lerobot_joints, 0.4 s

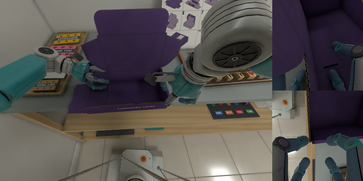R joints 34 29 -65 115 31 -94 117, 330 -106 904, 21 3 -98, 77 -62 15, 43, tips 0 -28 123, 28 0 123, 0 28 123, -28 0 123. L joints 22 7 7 51 70 -87 17, 437 140 842, 0 -91 -42, -82 -24 51, 62, tips 0 38 123, 38 0 123, 0 -38 123, -38 0 124. Torso joints 601. Base. Head 3 56. Camera 146 3 1183, 56 3 -82, 4 -100 0
{"right_j1.pos": 33.8, "right_j2.pos": 28.8, "right_j3.pos": -65.0, "right_j4.pos": 115.4, "right_j5.pos": 30.8, "right_j6.pos": -94.3, "right_j7.pos": 116.6, "right_grip.pos": 34, "right_thumb_x.pos": 0.0, "right_thumb_y.pos": -28.5, "right_thumb_z.pos": 123.5, "right_index_x.pos": 28.4, "right_index_y.pos": 0.0, "right_index_z.pos": 122.9, "right_middle_x.pos": 0.0, "right_middle_y.pos": 28.1, "right_middle_z.pos": 122.8, "right_ring_x.pos": -28.3, "right_ring_y.pos": 0.0, "right_ring_z.pos": 122.7, "left_j1.pos": 22.4, "left_j2.pos": 6.7, "left_j3.pos": 7.3, "left_j4.pos": 50.9, "left_j5.pos": 69.7, "left_j6.pos": -86.8, "left_j7.pos": 17.5, "left_grip.pos": 49, "left_thumb_x.pos": 0.0, "left_thumb_y.pos": 37.6, "left_thumb_z.pos": 123.2, "left_index_x.pos": 38.0, "left_index_y.pos": 0.0, "left_index_z.pos": 123.2, "left_middle_x.pos": 0.0, "left_middle_y.pos": -37.6, "left_middle_z.pos": 123.1, "left_ring_x.pos": -37.5, "left_ring_y.pos": 0.0, "left_ring_z.pos": 123.6, "t1.pos": 600.9, "forward.pos": 0.0, "left.pos": 0.0, "turn_left.pos": 0.0, "pan.pos": 2.5, "tilt.pos": 55.6}

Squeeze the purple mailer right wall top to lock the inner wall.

{"right_j1.pos": 36.9, "right_j2.pos": 27.5, "right_j3.pos": -61.6, "right_j4.pos": 107.4, "right_j5.pos": 38.1, "right_j6.pos": -93.4, "right_j7.pos": 111.4, "right_grip.pos": 35, "right_thumb_x.pos": 0.0, "right_thumb_y.pos": -28.2, "right_thumb_z.pos": 123.5, "right_index_x.pos": 29.2, "right_index_y.pos": 0.0, "right_index_z.pos": 122.8, "right_middle_x.pos": 0.0, "right_middle_y.pos": 28.5, "right_middle_z.pos": 122.9, "right_ring_x.pos": -28.6, "right_ring_y.pos": 0.0, "right_ring_z.pos": 122.6, "left_j1.pos": 22.5, "left_j2.pos": 6.7, "left_j3.pos": 7.7, "left_j4.pos": 48.5, "left_j5.pos": 70.0, "left_j6.pos": -86.2, "left_j7.pos": 15.0, "left_grip.pos": 49, "left_thumb_x.pos": 0.0, "left_thumb_y.pos": 38.2, "left_thumb_z.pos": 123.2, "left_index_x.pos": 34.0, "left_index_y.pos": 0.0, "left_index_z.pos": 123.2, "left_middle_x.pos": 0.0, "left_middle_y.pos": -38.0, "left_middle_z.pos": 123.1, "left_ring_x.pos": -59.6, "left_ring_y.pos": 0.0, "left_ring_z.pos": 121.9, "t1.pos": 600.5, "forward.pos": 0.0, "left.pos": 0.0, "turn_left.pos": 0.0, "pan.pos": 2.5, "tilt.pos": 55.6}
